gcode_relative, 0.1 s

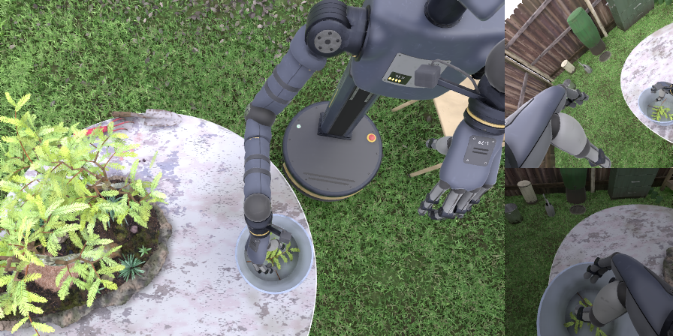R 615 -247 311, 8 55 -83, 89 -41 -18, 46, tips 15 16 124, 24 77 125, 7 77 125, -10 40 66, -21 39 60. L 439 -42 816, 0 0 -100, -100 0 0, 96, tips 15 12 123, 21 -106 124, 4 -106 125, -13 -107 122, -28 -104 102. Camera 612 -308 1429, -22 -5 -97, -17 99 -1

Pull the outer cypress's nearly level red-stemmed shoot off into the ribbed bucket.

T1 G91 G1 X-0.6 Y-0.9 Z13.8 A0.0 B0.0 C0.0 S46.2
